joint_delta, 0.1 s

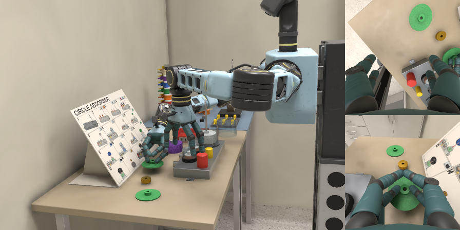R joints 61 5 -73 59 -72 49 -154, 515 175 61, -5 85 -53, 100 7 1, 0, tips 18 -4 131, 19 8 131, -19 22 131, -19 -11 131. L joints 125 81 -120 130 -83 90 16, 362 300 150, 0 -1 -100, 86 -52 0, 105, tips 19 60 131, 19 -61 131, -19 -60 131, -19 60 131. Torso joints 700. Base. Camera 69 1327 506, 29 -93 -23, -96 -29 -5

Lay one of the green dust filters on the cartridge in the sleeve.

R528568496616487501582500t500502498i500495498m500494498r500506498 L500500500501500500501499t500500500i500500500m500500500r500500500 B500500500
